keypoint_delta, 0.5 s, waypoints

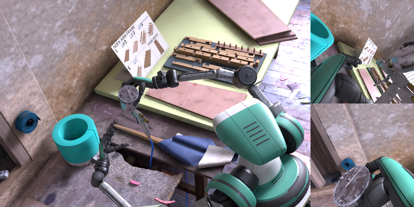R -256 1028 1070, -72 41 -56, -68 -28 68, 77, tips 17 -16 122, 24 75 129, 4 76 126, -20 75 124, -39 67 112. L -314 1188 962, 76 0 65, 65 0 -76, 96, tips 15 12 123, 21 -106 124, 4 -106 125, -12 -107 122, -28 -104 102. Base. Camera 1445, -9 71 70, 99 12 0

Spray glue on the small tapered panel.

R504496498491496510511507489t498530505i499485498m501488497r503488497l506491499 L501499499500500501500500501t500498500i500496499m500495499r500503500l500502501 B500500500
